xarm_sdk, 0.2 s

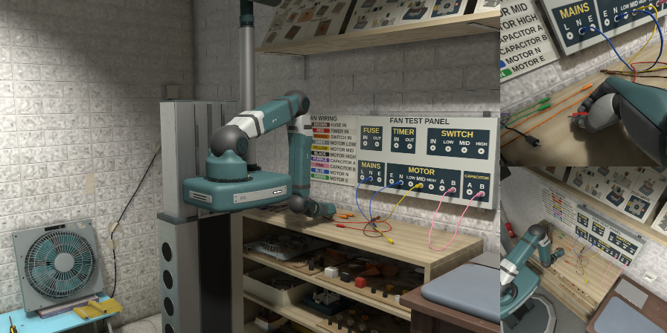R -43 551 16, -64 59 -49, 67 74 0, 1, tips 16 35 124, 16 57 125, 6 45 65. Base. Camera 1120 -815 457, -76 64 -14, 65 76 -1
arm.set_servo_cartesian([-42.7, 550.9, 16.5, 179.6, -60.7, 138.0])
arm.set_gripper_position(11)
arm.move_thumb(16.4, 34.8, 124.3)
arm.move_index(16.1, 57.2, 125.2)
arm.move_middle(6.2, 44.8, 64.5)
base.move(0.0, 0.0, 0.0)

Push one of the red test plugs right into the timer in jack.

arm.set_servo_cartesian([-41.9, 550.5, 9.3, 179.5, -60.7, 137.9])
arm.set_gripper_position(0)
arm.move_thumb(16.5, 36.8, 124.3)
arm.move_index(16.1, 56.2, 125.2)
arm.move_middle(6.1, 44.9, 64.1)
